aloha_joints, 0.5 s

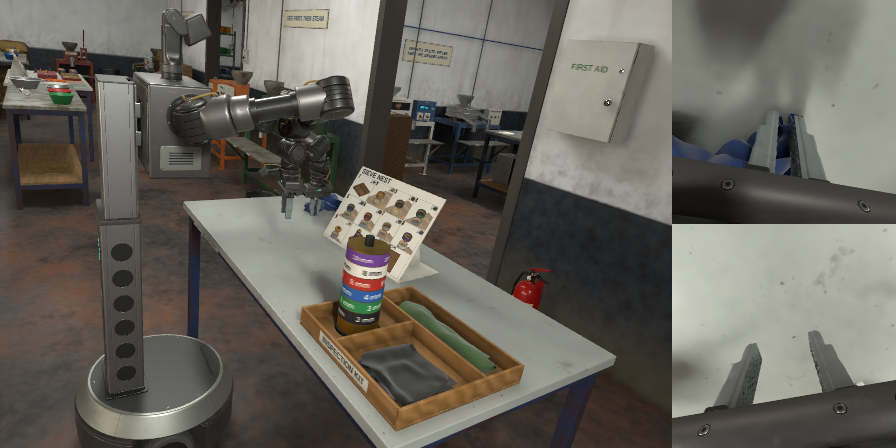R joints 110 26 -123 135 -60 -3 22, 382 -199 137, 0 0 -100, 17 99 0, 47. L joints 86 -4 -128 42 -60 23 -130, 647 109 14, 0 0 -100, -100 8 0, 13. Torso joints 748. Base. Camera -227 -1581 654, 47 81 -34, 88 -46 12
[1.499, -0.071, -2.227, 0.738, -1.048, 0.407, -2.276, 0.12, 1.920, 0.452, -2.144, 2.349, -1.056, -0.051, 0.389, 0.43, 0.748, 0.000, 0.000, 0.000]

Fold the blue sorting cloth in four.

[1.500, -0.050, -2.206, 0.787, -1.047, 0.374, -2.257, 0.04, 1.920, 0.452, -2.144, 2.346, -1.056, -0.049, 0.386, 0.43, 0.748, 0.000, 0.000, 0.000]
